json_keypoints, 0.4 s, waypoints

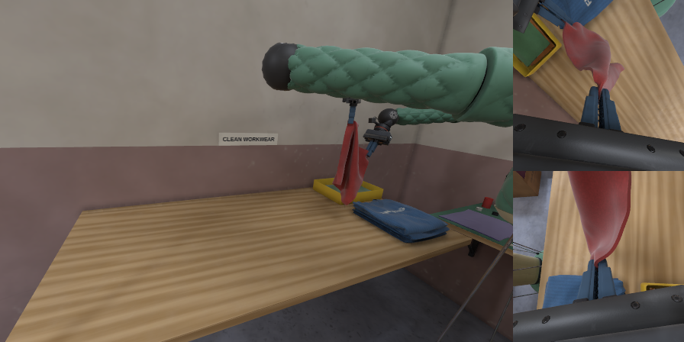R 677 -2 338, -12 56 -82, 98 22 1, 3. L 683 135 487, 0 -5 -100, -62 78 -4, 4. Base. Camera -80 924 531, 87 -40 -28, -40 -91 7
{"right": {"points": [691.1, -69.2, 436.7, 665.5, -4.4, 338.3, 687.7, 0.6, 338.5]}, "left": {"points": [682.4, 141.7, 606.9, 675.3, 144.8, 486.6, 690.2, 126.0, 487.6]}, "base": [0.0, 0.0, 0.000]}

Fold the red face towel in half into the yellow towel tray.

{"right": {"points": [697.3, -102.5, 466.8, 677.7, -51.3, 359.6, 698.3, -47.7, 359.6]}, "left": {"points": [692.8, 118.9, 598.1, 684.8, 116.7, 477.8, 701.9, 102.7, 479.0]}, "base": [0.0, 0.1, 0.000]}
